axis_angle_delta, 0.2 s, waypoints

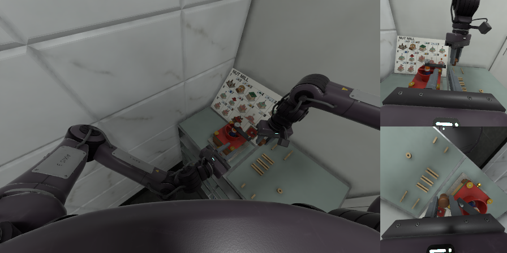R 397 -340 220, 0 0 -100, 22 98 0, 26. L 351 -177 258, 56 -81 -17, -82 -57 0, 26. Base. Camera 128 -6 741, 57 -2 -82, -4 -100 0

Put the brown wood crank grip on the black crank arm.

right position: 2.3 2.4 2.5; rotation: 0.00 0.00 1.00 22.0; gripper: 0.0
left position: -0.1 0.0 0.0
base: 0.0 0.0 0.0
